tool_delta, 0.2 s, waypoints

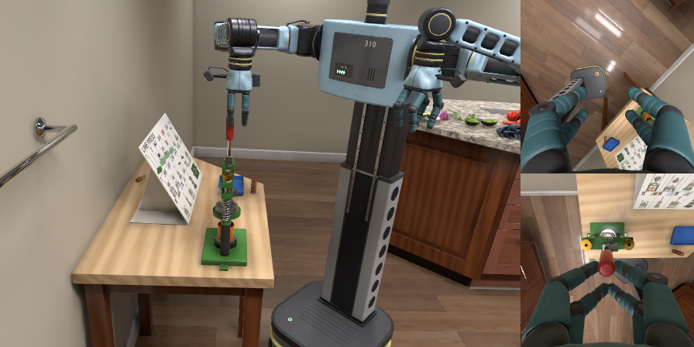R -42 291 1049, 0 100 0, -4 0 100, 15, tips 18 -16 130, 19 15 130, -19 6 130, -19 -4 131. L 382 238 932, 1 100 0, -80 1 -60, 54, tips 18 35 131, 19 -35 131, -19 -36 131, -19 35 131. Base. Camera 1455, 2 39 92, 100 -6 0

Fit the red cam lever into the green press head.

R500500506500500500485t500519492i500470483m500472481r500529479 L500500500i500500500m500501500r500500500 B500500500
